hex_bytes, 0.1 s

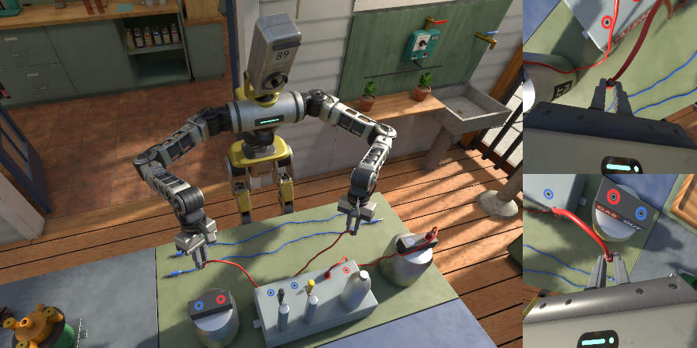R -177 777 400, 6 94 -33, -59 -24 -77, 14. L 307 859 560, 0 96 -28, -82 16 55, 14. Base. Camera 1016, -1 72 70, 100 1 0

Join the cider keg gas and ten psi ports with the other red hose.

8DD8327CE8148DF8FCFF58E47E981A7EE90074CFFF800800800
